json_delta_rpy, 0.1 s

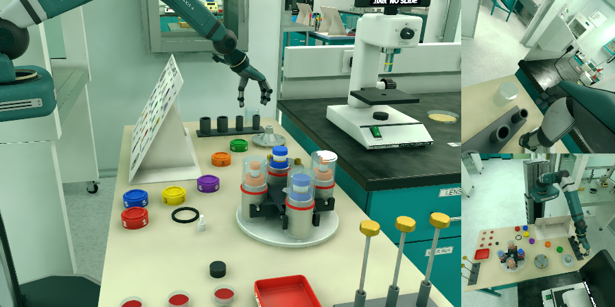R 767 -2 111, 0 0 -100, 100 -2 0, 67, tips 15 6 124, 21 88 125, 4 88 125. Base. Camera 67 -1152 485, 43 81 -39, 88 -47 0

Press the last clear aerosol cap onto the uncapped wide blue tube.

{"arm": {"position": {"x": 10.6, "y": 18.3, "z": -4.2}, "rotation": {"roll": -0.2, "pitch": 0.5, "yaw": 1.2}}}
